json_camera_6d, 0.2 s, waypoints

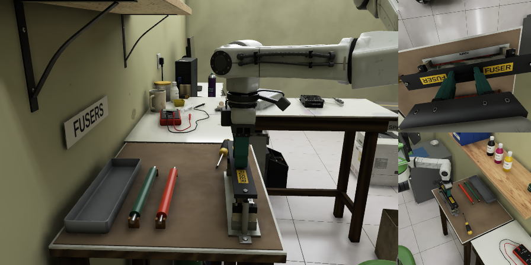R 94 57 766, 0 95 31, -4 31 -95, 43. Base. Camera 398, 0 -95 -31
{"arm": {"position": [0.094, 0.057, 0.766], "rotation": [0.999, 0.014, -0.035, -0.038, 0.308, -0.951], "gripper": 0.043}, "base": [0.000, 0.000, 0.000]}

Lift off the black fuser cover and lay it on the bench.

{"arm": {"position": [0.077, 0.045, 0.783], "rotation": [0.999, 0.014, -0.036, -0.039, 0.308, -0.951], "gripper": 0.033}, "base": [0.000, 0.000, 0.000]}
